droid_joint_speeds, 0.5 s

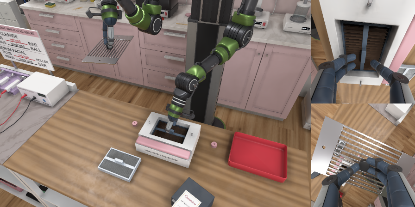R joints 13 12 133 27 -109 139, 497 -284 460, 12 -15 -98, -75 -66 0, 15, tips 0 -16 144, 12 16 146, -12 16 146. L joints -25 8 72 -12 -40 -144, 538 -1 107, 0 -21 -98, 100 1 0, 33, tips 0 26 145, 12 -25 146, -12 -25 147. Torso joints 842. Base. Camera 1162 241 887, -65 -32 -69, -40 91 -5

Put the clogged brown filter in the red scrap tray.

[0.00, 0.00, 0.00, 0.00, 0.00, 0.00, 1.00, 0.000, 0.000, 0.000, 0.000, 0.000, 0.000, 0.000, 0.000, 0.000, 0.00, 0.03, -0.14, -0.03, 0.11, 0.04, 0.83, 0.000, -0.006, 0.001, 0.000, 0.010, 0.000, 0.000, 0.009, 0.000, 0.000, 0.000, 0.000, 0.000]
